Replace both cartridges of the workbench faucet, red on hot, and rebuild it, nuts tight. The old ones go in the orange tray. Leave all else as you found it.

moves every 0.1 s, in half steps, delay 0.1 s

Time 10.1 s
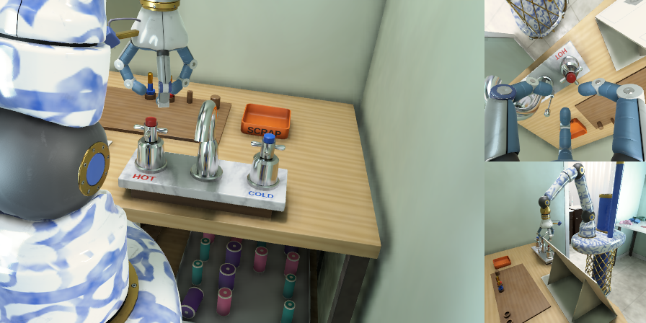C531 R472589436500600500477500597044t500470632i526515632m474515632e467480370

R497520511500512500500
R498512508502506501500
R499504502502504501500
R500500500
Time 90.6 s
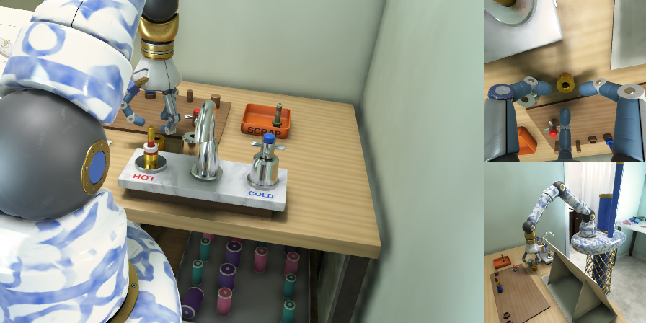C531 R467618469500600500439500579046t500469633i527516633m473516633e474505405

R500528500
R499544502
R499550502t500502500i498498500m503499500
R500540500t500504500i496497500m504497500
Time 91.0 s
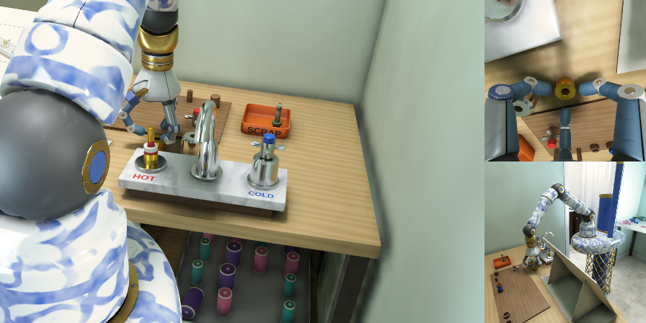C531 R467627469500600500439500579044t500470633i526515633m474515633e474510408

R501526498m504497500
R501512498t500505500i496498500m504497500
Rt500505500i496498500m505498500
R500500500t500504500i496498500m505498500
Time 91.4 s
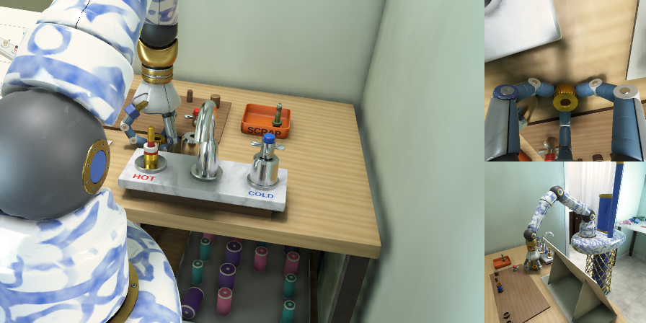C531 R467630469500600500439500579032t500476633i521512633m479512633e474512409

Rt500503500i496498500m505498500
Rt500500501i499500500m499500500
Rt500501498i496498497m504498497
Rt500504497i492495495m508495495
Rt500506496i491495494m510494494
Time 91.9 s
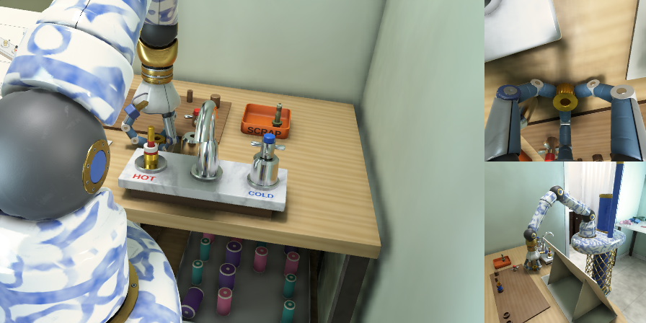C531 R467630469500600500439500579030t500477632i520511632m480511632e474512409

R502496501500498500500t500504498i493496497m508496496
R500488500500492500500m507497496
R500478500500482500500
R500460500500464500500i493497496
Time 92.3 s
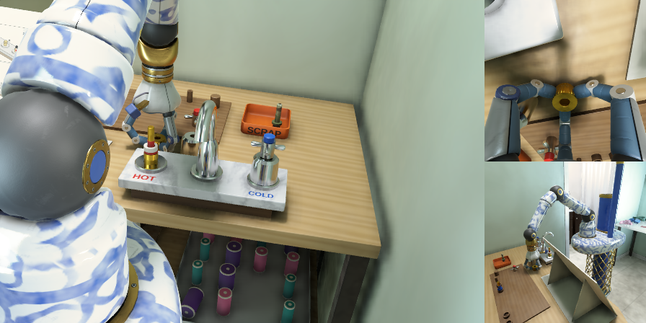C531 R467628469500600500435500576028t500477632i519510632m481510632e474511408

R500442500500450500500
R501436498500446500500t500505497i492496495m508496495
R499442496500450500500i491495495m509495495
R502452494500456500500t500506496i490495494m510495494
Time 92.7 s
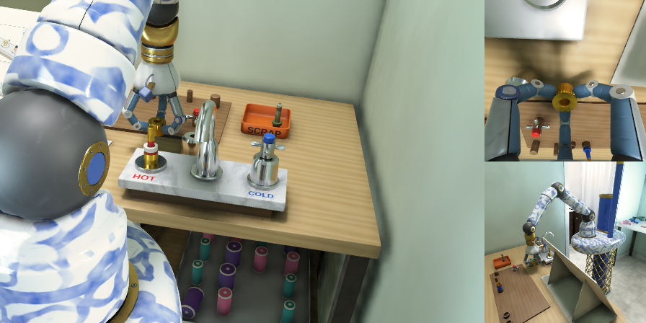C531 R467615469500600500411500545028t500477632i519510632m481510632e478505403

R501460490500464500500
R501460484498474499500t500506497
R501454475498480499500
R501448461500478500500
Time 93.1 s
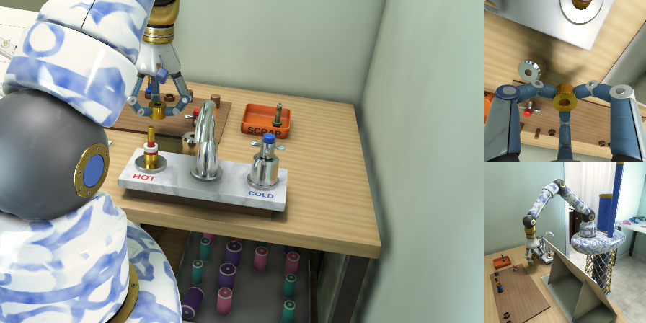C531 R467608466500600500403500526028t500477631i519511632m481510632e479499398

R503444447500476500500
R504452437498472499500
R506466433498470501500
R505478428498468501500
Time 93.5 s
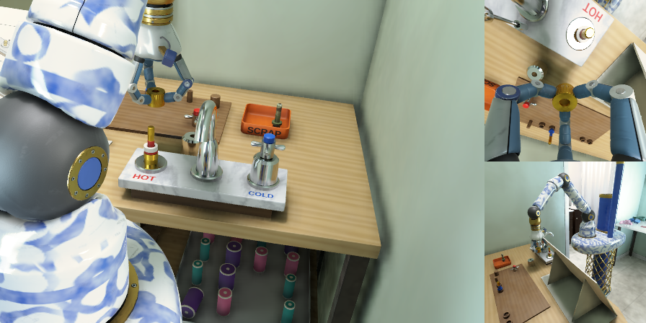C531 R468596453500600500400500504028t500477631i519511632m481510632e479489385

R505484428500468500500
R504490437500470500500
R505498449498476499500
R503512463498484501500
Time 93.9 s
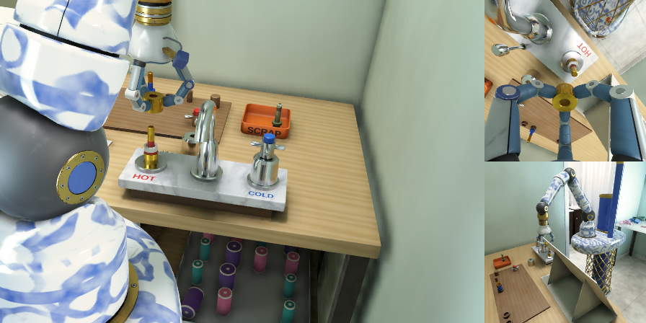C531 R469594439500600501402500482028t500477631i519511632m481510632e478483374

R501524477498490501500
R502532488
R501536496
R500530500
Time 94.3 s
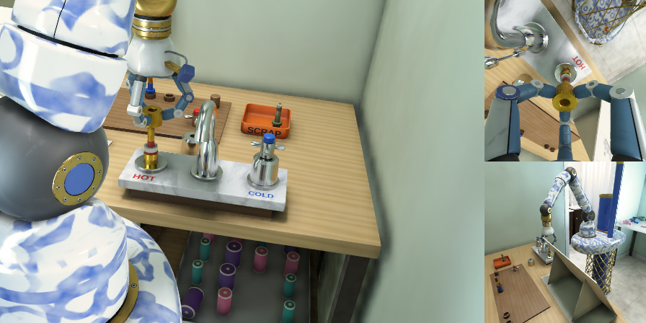C531 R470600436500600500403500477028t500477631i519511632m481510632e480484376

R500518500
R500508500
Ri491494494
hold
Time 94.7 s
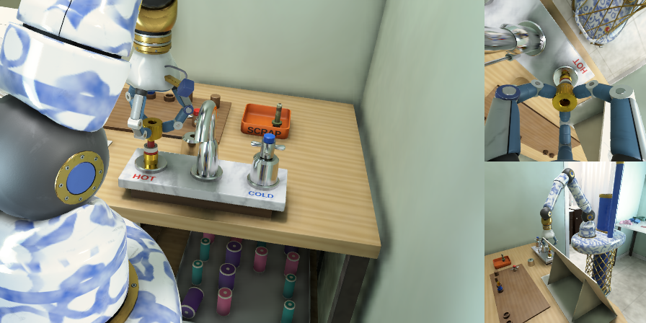C531 R469604436500600499403500478028t500477632i519510632m481510632e480485377

hold
R498498499
R496498499
R496502499
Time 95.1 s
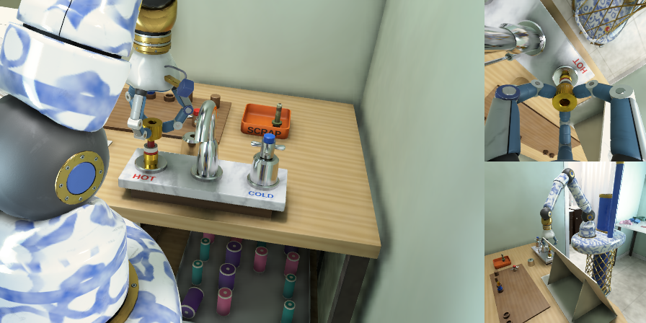C531 R469603436500600499403500478028t500477632i519510632m481510632e480485377

R498506499
R500510500
R500512500
R500510500
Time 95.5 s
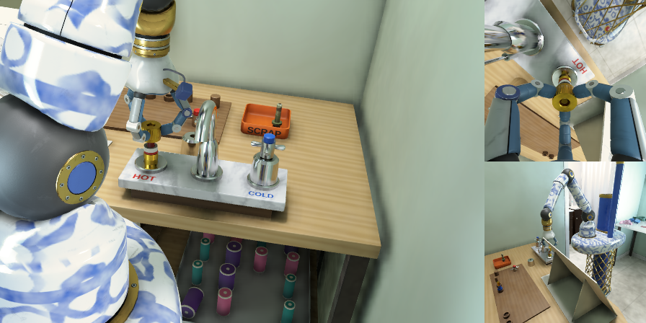C531 R469606436500600499402500478028t500477632i519510632m481510632e480486379

R500510500
R500510500
R500512500
R500510500
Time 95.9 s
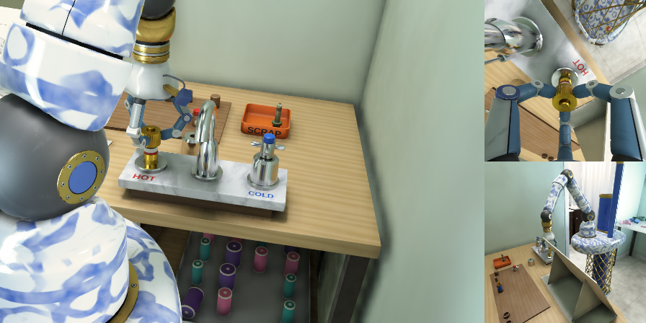C531 R469608436500600499403500478028t500477632i519510632m481510632e481487380

R500510500
R500510500
R500510500
R501510498
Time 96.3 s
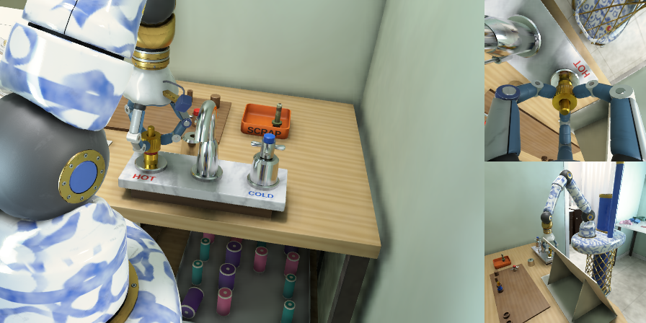C531 R469611436500600499403500478028t500477632i519510632m481510632e481488382

R499510498
R500510500
R499510502
R500510500
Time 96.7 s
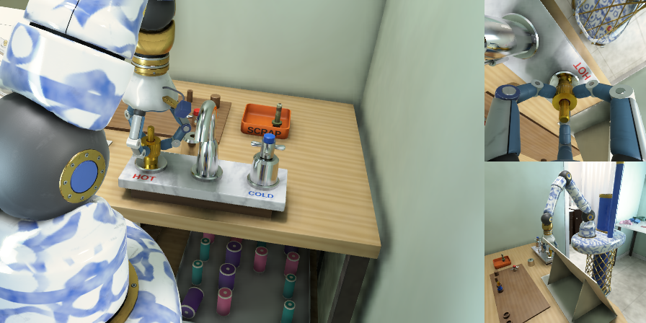C531 R469613436500600499403500478028t500477631i519510631m481510631e482489383

hold
R500500500
hold
hold
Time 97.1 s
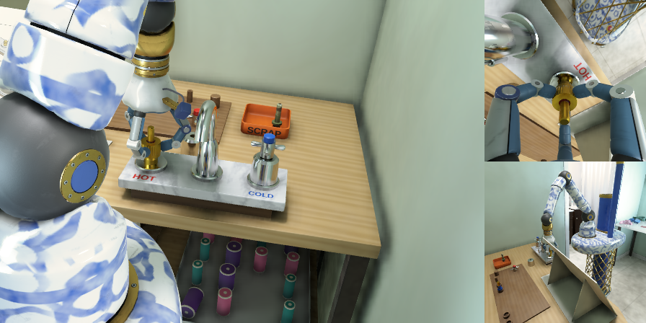C531 R469613436500600500403500478028t500477631i519510631m481510631e482489383

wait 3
R500500500500544500500
R500500500500590500500
R500500500500606500500
R500500500500608500500
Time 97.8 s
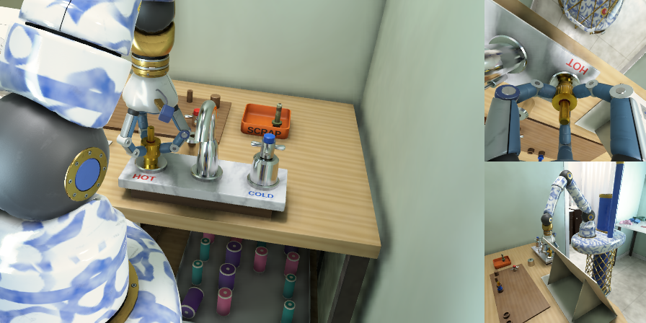C531 R469613436500600500404500529028t500477631i519510631m481510631e477488384

R498500499500608500500
R499500498500608500500
R499500498500608500500
R499500498500608500500
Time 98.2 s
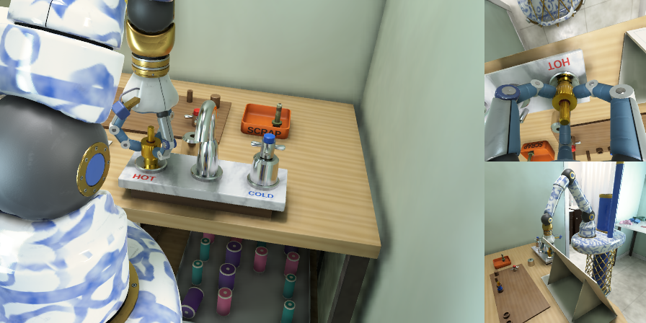C531 R469613436500600500464500593028t500477631i519510631m481510632e471487384

R498502499500608500500
R498502499500608500500
R498502499500608500500
R496502499500608500500
